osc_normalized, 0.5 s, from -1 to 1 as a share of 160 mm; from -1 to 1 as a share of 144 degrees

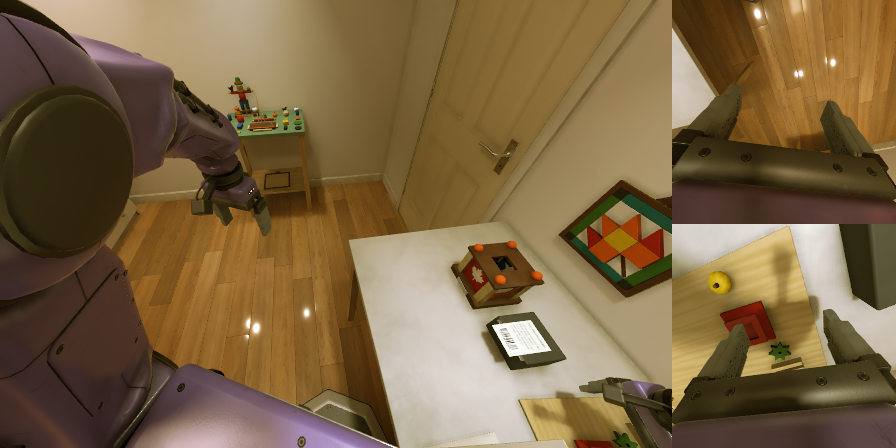R 305 -496 107, 0 1 -100, 99 16 1, 88. L 401 330 329, 0 0 -100, 0 100 0, 94. Base. Camera 126 24 713, 64 20 -74, 30 -95 0

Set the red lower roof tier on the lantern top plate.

[-0.268, -0.170, -0.107, -0.002, 0.002, 0.019, -0.87, 0.000, 0.000, 0.000, 0.000, 0.000, 0.000, -1.00, 0.000, 0.000, 0.000]
